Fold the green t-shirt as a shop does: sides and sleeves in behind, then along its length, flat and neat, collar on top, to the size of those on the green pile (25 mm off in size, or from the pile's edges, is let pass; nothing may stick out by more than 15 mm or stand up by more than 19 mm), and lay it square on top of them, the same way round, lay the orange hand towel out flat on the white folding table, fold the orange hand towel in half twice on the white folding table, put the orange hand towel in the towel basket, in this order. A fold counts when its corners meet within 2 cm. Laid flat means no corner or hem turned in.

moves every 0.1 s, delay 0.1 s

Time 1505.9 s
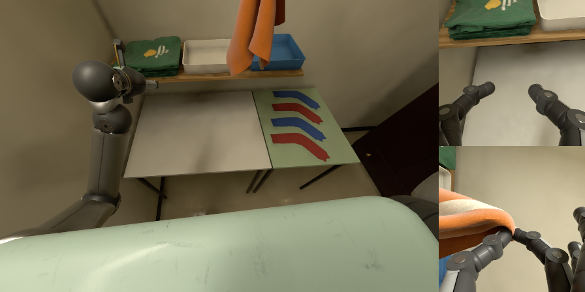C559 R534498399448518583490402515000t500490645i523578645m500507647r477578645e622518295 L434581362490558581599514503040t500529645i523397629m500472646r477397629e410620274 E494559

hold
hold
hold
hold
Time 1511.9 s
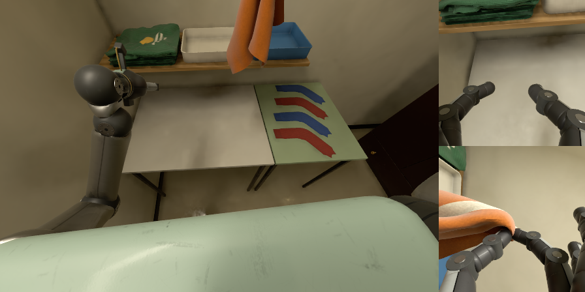C559 R535500397448518583490402515000t500490645i523578645m500507647r477578645e623519293 L434583361490558581599514503040t500529645i523397629m500472646r477397629e410620270 E494559

R499519499e499521502 L500520499e502521501
R499518499e498520502 L500519499e502520502
R499519498e499520502 L499520498e501521501
R499519498e499521501 L499520498e501521500
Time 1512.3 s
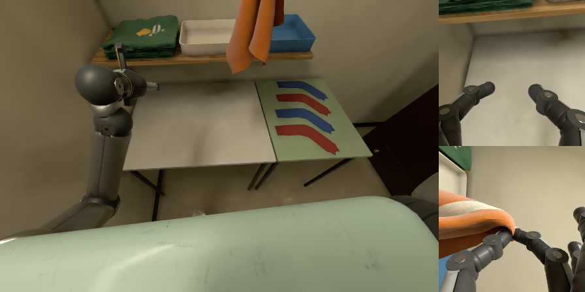C559 R535499398448518583490402515000t500490645i523578645m500507647r477578645e623518293 L434583361490558580599514503040t500529645i523397629m500472646r477397629e410619270 E494559

R499520498e499521502 L499520498e502521501
R499519498e499521502 L499520499e502521501
R499518498e499520502 L499519499e501520502
R499519499e499520501 L500519499e501520502
